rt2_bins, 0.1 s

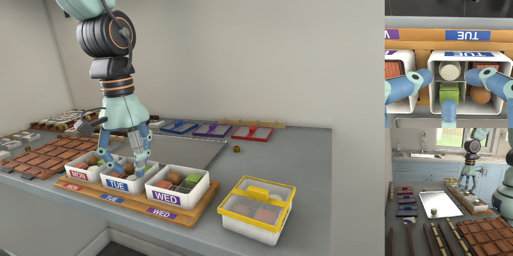R 285 40 919, -1 0 -100, 25 97 -1, 40, tips 0 -29 146, 25 15 147, -21 12 146. Base. Camera 63 -368 1146, 66 67 -34, 68 -73 -11

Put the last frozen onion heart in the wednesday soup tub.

0 128 128 128 128 128 128 182 128 128 128 128 128 128 127 129 129 128 128 128
